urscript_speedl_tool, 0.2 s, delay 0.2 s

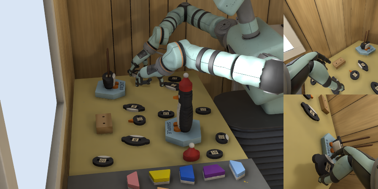R -39 741 1684, -16 94 31, -87 1 -50, 38, tips 13 4 104, 13 71 105, 5 37 53. L 11 583 1228, 3 86 50, 100 0 -5, 47, tips 13 1 105, 13 -80 106, 5 -37 62. Base. Camera 805, -1 45 89, 100 2 0

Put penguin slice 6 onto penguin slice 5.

speedl(in_tool([0.017, 0.034, -0.006, -0.33, -0.01, -0.95]), a=5) # right
rq_move(183) # right
set_thumb([0.000, 0.000, 0.000]) # right
set_index([0.000, 0.000, 0.000]) # right
set_middle([0.000, 0.000, 0.000]) # right
speedl(in_tool([0.000, 0.000, 0.000, 0.00, 0.00, 0.00]), a=5) # left
rq_move(108) # left
set_thumb([0.000, 0.000, 0.000]) # left
set_index([0.000, 0.000, 0.000]) # left
set_middle([0.000, 0.000, 0.000]) # left
set_base([0.000, 0.000, 0.00])
